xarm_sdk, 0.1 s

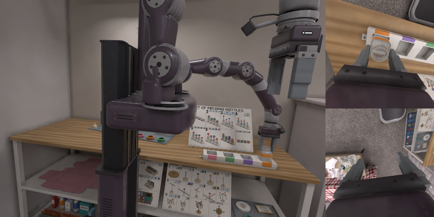R 331 -247 440, 0 0 -100, 0 100 0, 94. L 556 337 97, -1 0 -100, -100 -3 1, 54. Base. Camera 139 -673 455, -17 97 -17, 98 18 5
right.set_servo_cartesian([331.3, -247.5, 439.7, -180.0, -0.1, 180.0])
right.set_gripper_position(850)
left.set_servo_cartesian([556.1, 337.2, 96.8, 179.5, 0.2, -88.4])
left.set_gripper_position(485)
base.move(0.0, 0.0, 0.0)

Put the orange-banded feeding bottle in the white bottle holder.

right.set_servo_cartesian([331.3, -247.4, 439.8, -180.0, -0.1, 180.0])
left.set_servo_cartesian([555.5, 337.3, 95.1, 180.0, 0.0, -88.9])
left.set_gripper_position(602)
base.move(-0.1, 0.0, 0.0)
